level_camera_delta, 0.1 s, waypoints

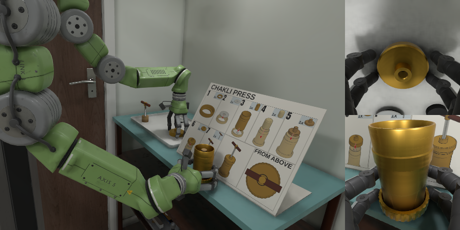R 112 381 667, 54 18 82, 83 0 -55, 52, tips 18 -32 146, 18 35 146, -18 42 146, -18 -39 146. L 41 392 1023, 0 100 0, -37 0 93, 72, tips 19 45 147, 18 -44 147, -18 -44 147, -18 44 147. Base. Camera 411, 2 29 96, 100 -5 0

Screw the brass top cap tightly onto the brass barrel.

R500500499500499500486t500532489i498452479m499450481r498547482 L499500501500500500493t500495500i500505500m500504500r500495500 B500500499
